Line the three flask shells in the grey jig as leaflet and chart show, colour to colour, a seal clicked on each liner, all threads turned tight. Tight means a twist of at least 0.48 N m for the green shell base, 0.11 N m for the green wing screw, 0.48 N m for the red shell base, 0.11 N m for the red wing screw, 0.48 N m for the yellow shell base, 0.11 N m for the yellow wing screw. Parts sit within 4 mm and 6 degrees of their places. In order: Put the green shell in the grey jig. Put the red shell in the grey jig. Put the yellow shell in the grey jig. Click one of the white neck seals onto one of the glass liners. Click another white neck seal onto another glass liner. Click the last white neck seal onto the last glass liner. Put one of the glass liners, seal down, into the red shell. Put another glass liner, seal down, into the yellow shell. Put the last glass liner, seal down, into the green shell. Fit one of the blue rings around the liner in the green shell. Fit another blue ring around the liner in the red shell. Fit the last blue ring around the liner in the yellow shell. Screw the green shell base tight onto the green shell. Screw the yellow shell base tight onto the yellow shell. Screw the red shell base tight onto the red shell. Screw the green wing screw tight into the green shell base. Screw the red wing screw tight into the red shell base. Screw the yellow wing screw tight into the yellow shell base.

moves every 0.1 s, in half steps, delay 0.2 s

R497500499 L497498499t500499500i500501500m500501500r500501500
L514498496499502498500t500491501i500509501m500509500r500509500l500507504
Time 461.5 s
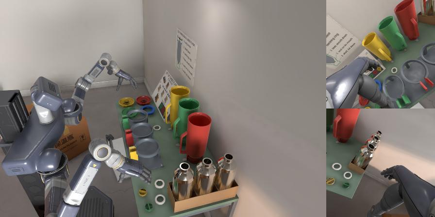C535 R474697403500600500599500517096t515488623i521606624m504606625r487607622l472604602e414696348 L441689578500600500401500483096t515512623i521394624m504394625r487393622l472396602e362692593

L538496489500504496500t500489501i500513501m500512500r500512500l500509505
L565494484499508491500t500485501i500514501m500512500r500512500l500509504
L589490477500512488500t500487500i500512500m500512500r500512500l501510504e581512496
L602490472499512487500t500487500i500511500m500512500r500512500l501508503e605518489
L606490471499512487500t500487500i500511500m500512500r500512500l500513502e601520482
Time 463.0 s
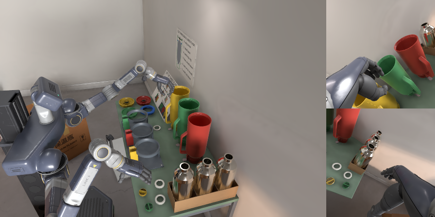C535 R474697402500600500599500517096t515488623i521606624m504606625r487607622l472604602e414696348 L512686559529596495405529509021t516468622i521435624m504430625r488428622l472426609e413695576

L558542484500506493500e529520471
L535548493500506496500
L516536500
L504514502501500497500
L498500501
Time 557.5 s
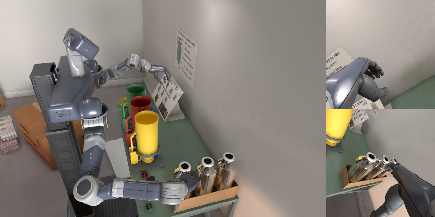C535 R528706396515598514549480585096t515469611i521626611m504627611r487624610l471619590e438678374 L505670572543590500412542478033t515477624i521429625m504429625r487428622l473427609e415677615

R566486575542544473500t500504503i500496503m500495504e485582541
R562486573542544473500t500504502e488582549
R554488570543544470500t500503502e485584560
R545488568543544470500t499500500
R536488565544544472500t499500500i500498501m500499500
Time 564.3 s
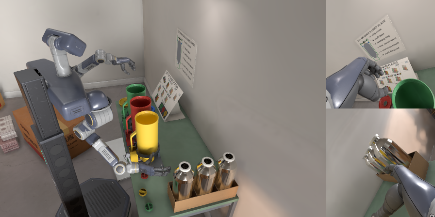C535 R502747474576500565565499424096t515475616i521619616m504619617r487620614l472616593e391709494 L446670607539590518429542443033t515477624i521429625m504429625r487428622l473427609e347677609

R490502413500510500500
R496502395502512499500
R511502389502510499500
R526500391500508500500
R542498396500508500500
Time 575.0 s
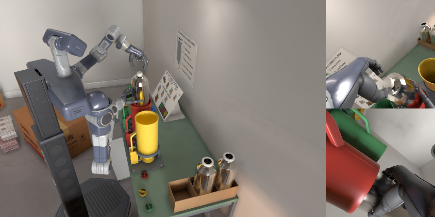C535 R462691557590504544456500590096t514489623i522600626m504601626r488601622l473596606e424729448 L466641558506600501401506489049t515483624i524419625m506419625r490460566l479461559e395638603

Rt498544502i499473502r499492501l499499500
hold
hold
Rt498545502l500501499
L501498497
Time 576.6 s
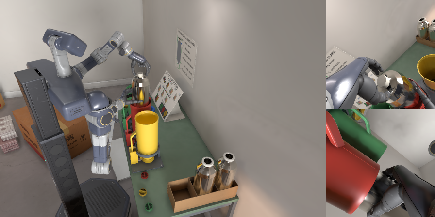C535 R462691557590504544456500590096t516489623i521600626m504600626r487600622l473595607e424729448 L468650558505600501401505490056t515489624i524418625m506417626r490460566l479461559e395643604

Lt500487500i500512500m500512500
Li500512500m500512500
Lt500489500i500512500m500513500
Lt500491500i500512500m500513500
Rt494545501r501493501 Lt500494500i500510500m500508500
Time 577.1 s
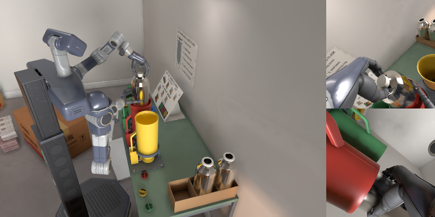C535 R462691557590504544456500590096t516489623i521600626m504600626r487600622l473595607e424729447 L468650558505600501401505490037t515479624i524428625m506427626r490460566l479461559e395643604

Lt501486496i499506498m500505497r500500498l500500499
Lt503468488i498512495m499510493r500500497l500500497
Lt505456480i497518492m499517490l501500497
Lt505459481i497520492r500500497
Lt506458481i496524491m500522490r500500497l501499498
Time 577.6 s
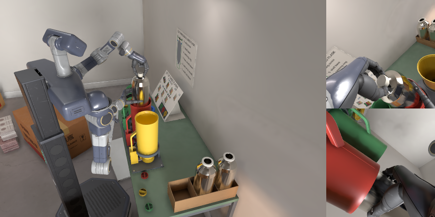C535 R462691557590504544456500590096t516489623i521600626m504600626r488600622l473595607e424729447 L468650558504600501401505490027t515476624i524433626m506434625r490460565l478461558e395643604

Ll500500498
Lm499522490r500500497l500500498
Rt494534503i500479502m500489500r501494501 Lt505458480r500500497l500500498
Rt498511502i500493501m500496500r500498500l500501500
Rt500499500i500501500m500501500r500501500 Lr500499498l500499498
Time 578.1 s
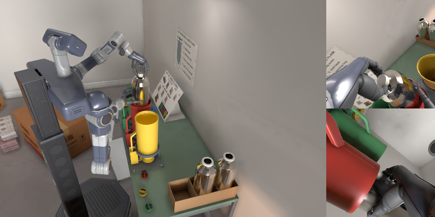C535 R462691557590504544456499590096t516489623i521600626m504600626r488600622l473595607e424729447 L468650558504600501401504490026t515474624i524433625m508434625r490460561l479460555e395643604

Rt500499500i500502500m500502500r500502500l500502499
Rt500498499i500503499m500504500r500503500l500503499
Rt500497499i500504499m500505500r500505500l500504498 Lt506458480r499499499l500499499
Rt499490495i500511494m500512495r500513495l500511494
R499502498t499491495i500513494l499515491
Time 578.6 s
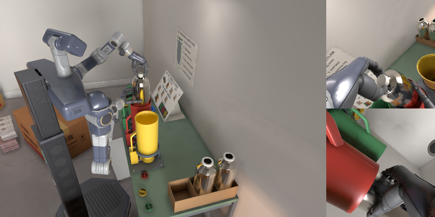C535 R462690557590503544456500590096t516487623i522602625m504603626r488602622l473597606e424729448 L468651558504600501401504490025t515474624i524433625m507434625r491459558l479459552e395643604

Ri499510495 Lr500499499l500500499
Rt500499499i500506496r500503498
Ri500505496
Ri500504497
Rt500501499
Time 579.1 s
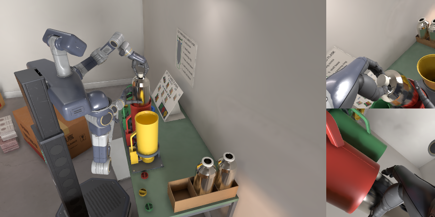C535 R462691557590503544456500590096t515477618i521610622m504614621r488615617l472611598e424729447 L468651558505600501401505490025t515474624i524433625m507434625r490458556l478458551e395643604

hold
R495498496t500499499i500504497m500503497r500503498l500504497
R479500489t501494497i500506496m500506496r500506496l500505496
R460500480t500495497
R443498471501500497500t498497498l499503497
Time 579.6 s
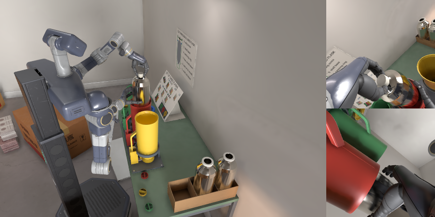C535 R462691557590503544456500590096t515479618i521614619m504615620r488616616l472612597e424729447 L468651558505600501401505490025t515474624i524433625m507434625r490458556l478458551e395643604

R433496466t499499499 L496500498
R425494463499500498500 L493522497
R424492462e497492476 L492546498
R439490469 L490562499
R458492476 L489566497
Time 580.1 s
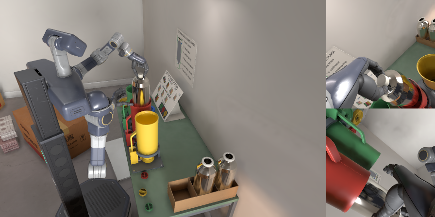C535 R446690549590502544456501590096t515474615i521620616m504620617r488621613l472615595e421727439 L468653558505600501401505490025t515474624i524433625m507434625r490458556l478458551e395644604

R478496487 L491572496
L493574497e478548511
L496578498e476546510
R499498498 L497580499
L497580499
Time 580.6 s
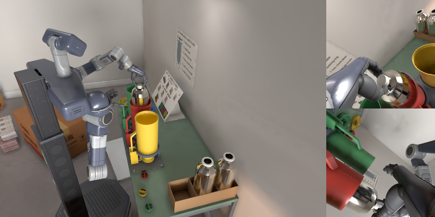C535 R437689544590502544456501590096t515474615i521620616m504620617r488621613l472614595e421727437 L466673558505600501401505490025t515474624i524433625m507434625r490458556l478458551e390657607

L496578498
L498572497
L499562498e480536498
L499546498e485524498
L499532498e490516499
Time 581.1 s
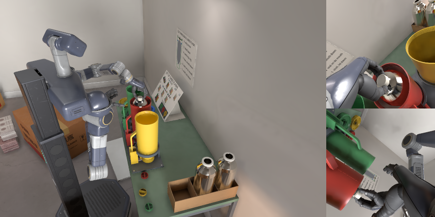C535 R437689544590502544456501590096t515474615i521620616m504620617r488621613l472614595e421727437 L466695558505600501401505490025t515474624i524433625m507434625r490458556l478458551e385672607

L499526498
L499524498
L497514499
hold
hold
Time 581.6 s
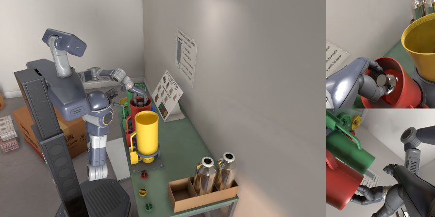C535 R437689544590502544456501590096t515474615i521620616m504620617r488621613l472614595e421727437 L466705558505600501401505490025t515474624i524433625m507434625r490458556l478458551e382677607

hold
Lt504467487i498518494m498516494r500499500
Lt501488497i499506498m499506498
Lt500501500i500499500m500499500r500501500
Lt500502500i499498500m501498500r500501500
Lt500502500i500497500m501497500
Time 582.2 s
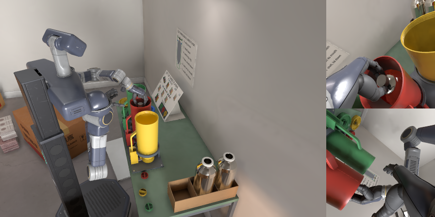C535 R437689544590502544456501590096t515474615i521620616m504620617r488621613l472614595e421727437 L466706558505600501401505490027t515476624i524433625m506434625r490457556l478459551e381678607

Lt500503500i500496500m501496500
Lt500505500i500493500m500493500r500500503l500501504
Lt500503500i500496500m500495500r500501504l500501503
Lt500501500i500499500m499498500r500501507l501502506
Lt500499500l500500503
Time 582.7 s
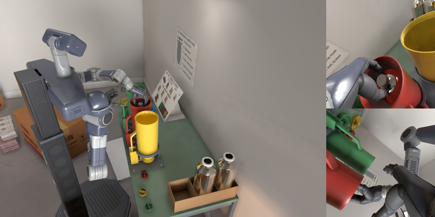C535 R437689544590502544456501590096t515474615i521620616m504620617r488621613l472614595e421727437 L466706558505600501401505490039t515481624i524426625m507427625r490458558l478459553e381678607

Lr500500504l500500503
Ll500500502
Lr500500502
hold
Ll501500501
hold
L499494498t500504500i500496500m500496500
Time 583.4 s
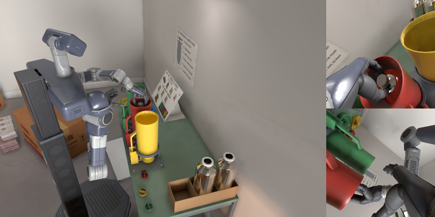C535 R437689544590502544456501590096t515474615i521620616m504620617r488621613l472614595e421727437 L466706558505600501401505490038t515480624i524427625m506427625r490459566l478460558e381678607

L501472497l500501501
R501500497502498503500t500501500i500499500m500499500r500499501l500502498 L501446497t500503500
R509500499507490512500 L498432501499498498500e515460505
R516502500514482520500 L498428508501496497500e506458510
R520506495521476527500l499502498 L500440531501494495500
R521508488527474530500 L503460552499490491500
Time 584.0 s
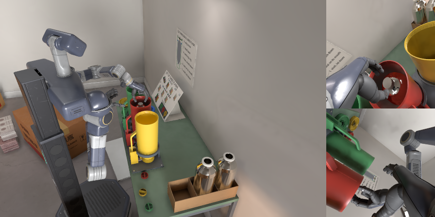C535 R438689545588505547453497588096t515475615i521619616m504620617r488620613l473614595e419726434 L466696558505600501401505489046t515484624i524423625m506423625r490459566l479461560e384672608

R521510481530476531500 L503478559499488491500
R518512475529478529500 L501490553500490493500
R513514467531478528500 L500494531500494496500
R510516459533480527500 L501498509
R510518450533484527500
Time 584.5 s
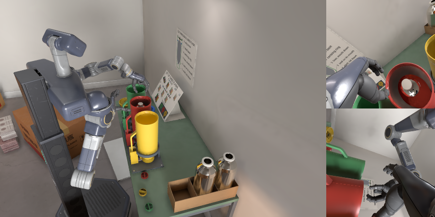C535 R443692542572513568441462571096t515475615i521619616m504620617r488620614l472614595e412714415 L467686571512599501403512481046t515484624i524423625m506423625r490459566l479461560e378670610

R508518444533488527500
R509520434538492529500
R512524423542496531500
R521528411546502533500
R532530402548508534500
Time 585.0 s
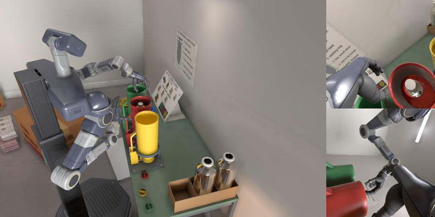C535 R445697528558507581447428544096t515475615i521619616m504620617r488620614l472614595e398699406 L467686572512599501403512480046t515484624i524423625m506423625r490459566l479461560e377670610

R545534403550512533500
R555536409550516533500
R566538416550518533500
R573542424549520531500
R577544431549520531500
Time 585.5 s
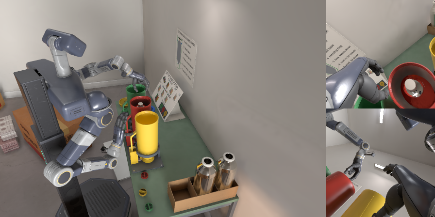C535 R455705502564490576476403507096t515475615i521619616m504620617r488620614l472614595e391697408 L467686572512599501403512480046t515484624i524423625m506423625r490459566l479461560e377670610

R580544436549520531500
R584544441551520530500
R585546443551520530500
R584548445552520532500
R585550447553520531500
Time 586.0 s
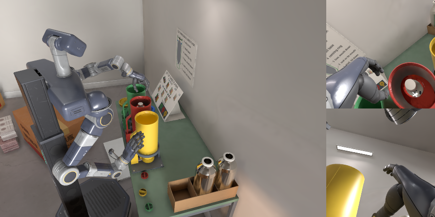C535 R477716481581479555501407463096t515475615i521619616m504620617r488620614l472614595e394709419 L467686572512599501403512480046t515484624i524423625m506423625r490459566l479461560e377670610

R585552447554520528500
R585552447554520528500
R584554450554518528500
R585554452554518528500
R589552454555518526500
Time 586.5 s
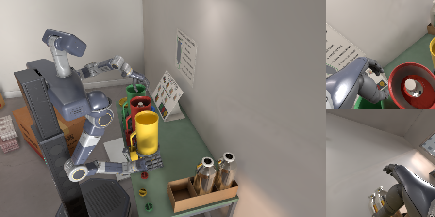C535 R501730463594481528511438422096t515475615i521619616m504620617r488620614l472614595e399719432 L467686572512599501403512480046t515484624i524423625m506423625r490459566l479461560e377670610

R594550458554518524500
R599542467548514522500
R602532476539512519500
R589520489527508514500
R567508500517504509500
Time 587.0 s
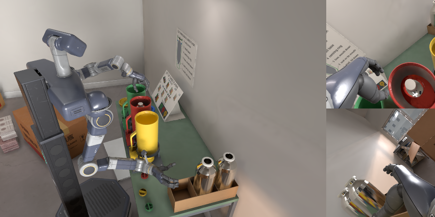C535 R525744449600494505504485401096t515475615i521619616m504620617r488620614l472615595e409727446 L467686572512599501403512480046t515484624i524423625m506423625r490459566l479461560e377670610

R537500504508500505500 L496498498
R514496503
R502496503
hold
hold
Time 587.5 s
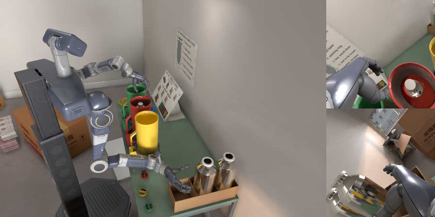C535 R540747446600500500500500400096t515475615i521619616m504620617r488620614l472615594e419729454 L467686572512599501403512480046t515484624i524423625m506423625r490459566l479461560e377670610

hold
R499498503
R499496503
hold
hold
hold
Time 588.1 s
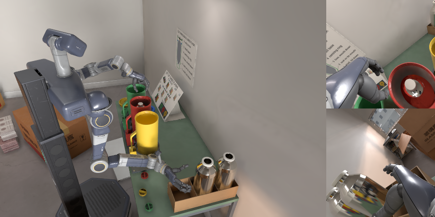C535 R540747447600500501501500400096t515475615i521619616m504620617r488620614l472615594e419730454 L467686572512599501403512480046t515484624i524423625m506423625r490459566l479461560e377670610

R523500500
R549498501502502499500
R561498501
R562500498
R557500498
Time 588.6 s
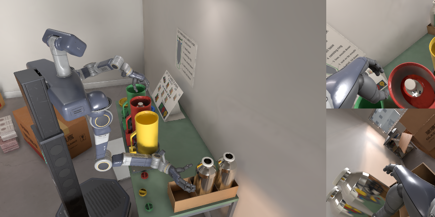C535 R547747448600499500500500400096t515475615i521619616m504620617r488620614l472615594e424730457 L467686572512599501403512480046t515484624i524423625m506423625r490459566l479461560e377670610

R548498499
R528498500
hold
hold
Rt500502502i500498502m500496503r500495503l500496503
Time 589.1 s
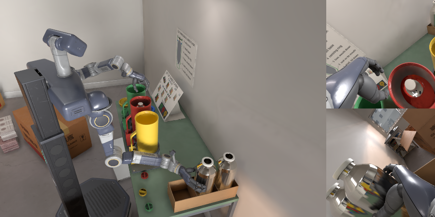C535 R560747447600500500500500400096t515475615i521619616m504620617r488620614l472615594e436730463 L467686572512599501403512480046t515484624i524423625m506423625r490459566l479461560e377670610

Rt500511507i500490507m500489508r500487508l500489508
Rt500511507i500489507m500488507l500489508
Rt500509505i500487507m500487505r500488505l500488507
Rt500508503i500487504m500487502r500487501l499499501
Rt500502501i500489503m500489501r500488500
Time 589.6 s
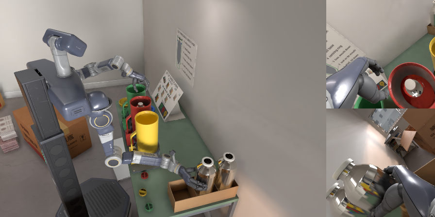C535 R559747447600500500500500400096t515484621i521610622m504609624r488608621l473603603e436730463 L467686572512599501403512480046t515484624i524423625m506423625r490459566l479461560e377670610

Rt500503501i500496501m500495500r500495500l499500500
Rt501522505i500499501m500496500
Rt502543506i499490503m500492501r500495501
Rt502555503i499480504m500486501r500493501l500497501
Rt501552502i499477504
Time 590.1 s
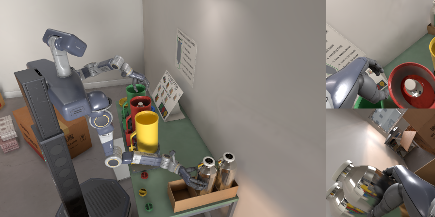C535 R559747447600500500500500400096t515486622i521602625m504601625r488601621l472599605e436730463 L467686572512599501403512480046t515484624i524423625m506423625r490459566l479461560e377670610

Rt500554501i499473504m500482500r500492501l500496502
Rr500492501l500496502
Ri499476503
Rl500498501
R500494500 L500496496t500504500i500496500m500496500
R499472498 L504480484500508500500t500505500i500495500m500495500
R497444499 L508460467499516498500
R499424498 L511440449499522498500e536462497
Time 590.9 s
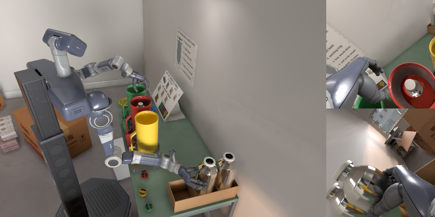C535 R559747447600500500500500400096t516487623i520600626m504600625r487600621l472598606e436730463 L467686572512599501403512480047t515484624i524422625m506422625r490459566l479461560e378670610

R499414498500500500500 L515428435499528498500e550454491
R496398498 L516424430499532498500e557454482
R493388500503500498500t499554501i501478503r501492501e498496504 L516426432497530499500e554456482
R469392502520500490500 L511440444499524498500
R443404506536500486500 L504460460499518498500
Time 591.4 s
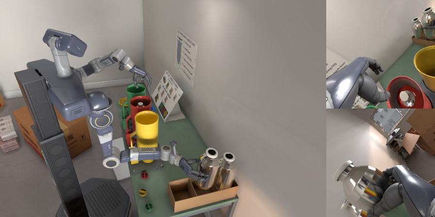C535 R559727447600501500500500400096t515487623i520600626m503600625r487600621l472598606e433730462 L471670557513599498401513502055t515488624i524418625m506418625r490459566l479461560e389660608

R434416511549502485500 L500476481
R439434518558502489500 L497492495
R444450527562502491500
R447458532563502493500
R447464536561504494500
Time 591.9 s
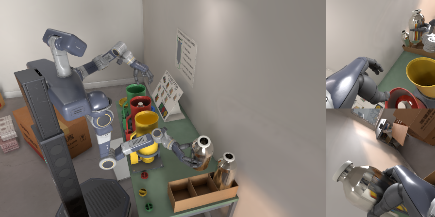C535 R547703449600492497500536407096t515488623i521600626m504600625r487600621l472598606e428730460 L473660548513599495402514516055t515488624i524418625m506418625r490459566l479461560e396654604

R447466543561504494500
R448468550562504491500
R450470553564506490500
R451472559564508490500i500478503r501491502l499498501
R452472561561508489500
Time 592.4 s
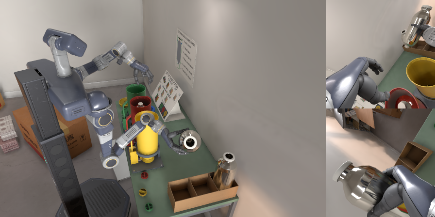C535 R532694460599490489502581441096t515488623i521600626m504600625r487600621l472598606e431730462 L473661548513599495402514515055t515488624i524418625m506418625r490459566l479461560e396654605

R452470564562508486500
R451468562563508485500
R451466562562508484500
R451464562561508485500
R449462563561506482500
